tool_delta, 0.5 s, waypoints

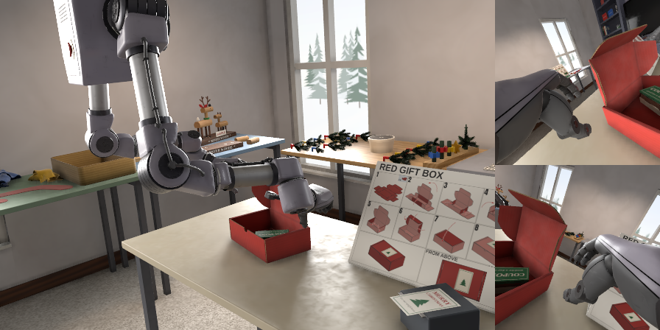R 139 457 1268, 4 84 54, 57 -47 68, 62, tips 15 10 124, 24 87 125, 5 86 125, -11 40 66, -27 37 59. L -52 457 1627, 48 83 -27, -88 47 -9, 59, tips 15 -11 124, 24 -82 125, 5 -87 125, -11 -40 66, -27 -38 60. Base. Camera 1366, -2 23 97, 100 9 0

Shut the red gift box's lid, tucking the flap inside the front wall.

R508534499531531511483t499507500i499491500m500491500r500500500l500500500 L508467499469531488487t500492499i500506500m500511500r500500499l500500500 B500500500
